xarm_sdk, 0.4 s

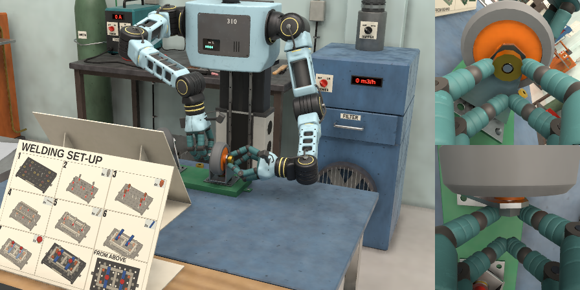R 460 86 906, -1 18 -98, 100 8 0, 13, tips 18 -13 130, 19 16 130, -19 4 130, -19 -6 130. L 441 184 891, 3 -100 -6, -71 -6 70, 20, tips 19 18 131, 19 -18 131, -19 -5 127, -19 7 127. Base. Camera 1913 783 1495, -86 -38 -33, -41 91 1
right.set_servo_cartesian([459.8, 86.2, 906.0, 179.8, -10.1, 94.7])
right.set_gripper_position(98)
right.move_thumb(18.1, -13.0, 130.4)
right.move_index(18.6, 16.0, 130.2)
right.move_middle(-18.6, 4.4, 129.6)
right.move_ring(-18.6, -6.4, 129.9)
left.set_servo_cartesian([440.7, 184.3, 891.1, 94.8, -45.6, -2.0])
left.set_gripper_position(155)
left.move_thumb(19.0, 18.2, 130.8)
left.move_index(18.6, -18.4, 130.9)
left.move_middle(-18.6, -5.4, 126.9)
left.move_ring(-18.6, 7.5, 126.9)
base.move(0.0, 0.0, 0.0)

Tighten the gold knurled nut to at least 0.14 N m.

right.set_servo_cartesian([459.7, 86.3, 906.2, 179.9, -10.1, 94.7])
right.set_gripper_position(0)
right.move_thumb(18.1, -2.0, 126.1)
right.move_index(19.6, 0.0, 123.3)
right.move_middle(-18.6, -9.6, 121.7)
right.move_ring(-18.6, 8.5, 122.7)
left.set_servo_cartesian([443.7, 184.5, 889.3, 97.7, -56.5, -4.4])
left.set_gripper_position(208)
left.move_thumb(18.9, 23.1, 130.9)
left.move_index(18.6, -22.9, 131.0)
left.move_middle(-18.6, -9.5, 126.9)
left.move_ring(-18.6, 11.8, 127.1)
